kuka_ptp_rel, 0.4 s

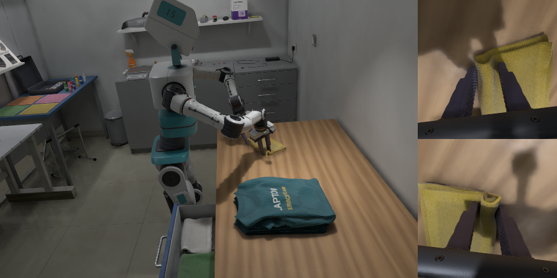R joints 69 36 -90 96 -111 64 129, 495 -98 823, 17 22 -96, -89 -38 -25, 31. L joints 76 22 -103 107 55 -76 27, 431 45 824, 28 -2 -96, 88 41 24, 35. Torso joints 398. Base. Camera 188 -1645 1697, 0 90 -44, 99 -5 -9

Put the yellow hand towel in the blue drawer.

R: PTP_REL {A1 -1.09, A2 1.66, A3 -0.06, A4 2.65, A5 -4.37, A6 -3.06, A7 1.98}
R: GRIP(20.4)
L: PTP_REL {A1 -0.02, A2 -1.39, A3 -1.52, A4 1.07, A5 -4.50, A6 -2.44, A7 3.40}
L: GRIP(20.6)
